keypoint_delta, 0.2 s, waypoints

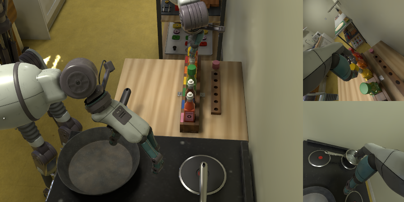R -84 759 571, 0 100 0, 83 0 -55, 119, tips 21 -14 152, 30 130 154, 6 130 155. L 113 873 1138, -12 99 1, -14 0 -99, 22, tips 21 -36 153, 34 -78 154, 8 -80 154. Base. Camera 1084, -4 71 70, 100 5 0

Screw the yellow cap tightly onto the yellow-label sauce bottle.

R500500500i500500500m500500500 L500506499503500517499500488t501485496i499508498m501507498 B500500500
